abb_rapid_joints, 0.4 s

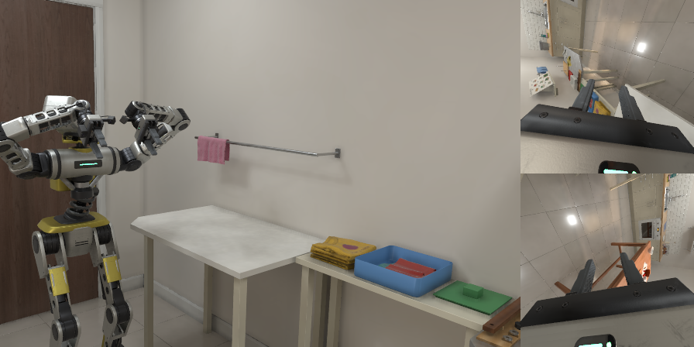R joints 120 34 -77 108 73 -96 -18, 484 -107 457, 79 -1 -61, 61 -1 79, 46. L joints 139 34 -100 107 84 -80 -16, 486 104 457, 79 0 -62, -62 1 -79, 45. Torso joints 399. Base. Camera 2020 -778 649, -72 67 -16, 67 74 4
T_ROB_R: MoveAbsJ [120.2,33.9,-77.5,108.4,72.7,-95.9,-18.1], vmax, fine, tool0;
T_ROB_R: g_MoveTo 46.2;
T_ROB_L: MoveAbsJ [138.5,33.8,-99.6,107.4,84.0,-79.9,-16.1], vmax, fine, tool0;
T_ROB_L: g_MoveTo 44.6;
Set_torso [398.9];
Set_base [0.0,0.0,0.0];

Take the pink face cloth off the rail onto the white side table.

T_ROB_R: MoveAbsJ [120.3,33.8,-77.5,108.4,72.7,-96.0,-18.0], vmax, fine, tool0;
T_ROB_L: MoveAbsJ [138.6,33.9,-99.6,107.5,84.0,-80.0,-16.1], vmax, fine, tool0;
Set_base [-3.6,0.0,0.6];
